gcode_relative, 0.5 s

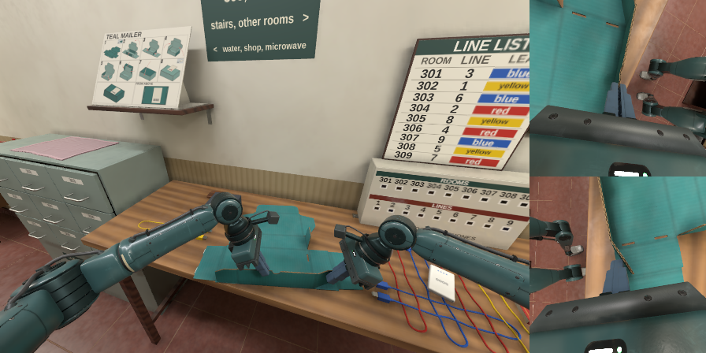R 445 -179 869, 10 49 -87, 99 -7 8, 0. L 457 1 888, -7 -41 -91, -100 7 4, 2. Base. Head 0 27. Camera 119 0 1335, 89 0 -45, 0 -100 0

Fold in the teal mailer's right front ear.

T1 G91 G1 X31.9 Y53.3 Z-1.7
T2 G91 G1 X0.0 Y0.0 Z0.0 A0.0 B0.0 C0.0 S0.4
